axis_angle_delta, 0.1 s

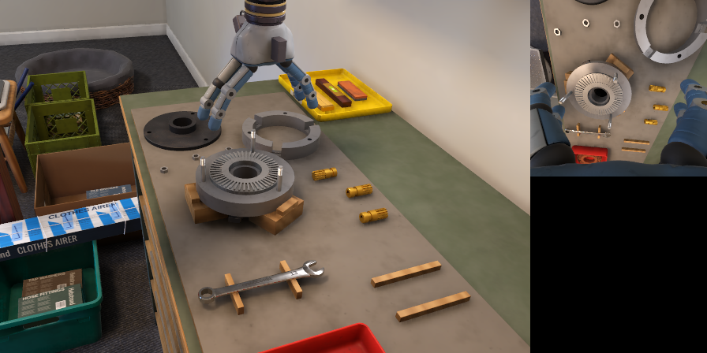R 863 261 146, -1 0 -100, 99 17 -1, 126, tips 19 -92 136, 18 90 136, -18 90 136, -18 -90 136. Base. Camera 617 -377 483, 31 77 -56, 94 -35 4

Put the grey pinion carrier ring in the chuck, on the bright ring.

position: 3.4 4.3 -0.6; rotation: -0.01 0.00 1.00 7.4; thumb: 0.0 -0.6 -0.5; index: 0.0 0.8 -0.4; middle: 0.0 0.7 -0.4; ring: 0.0 -0.7 -0.4
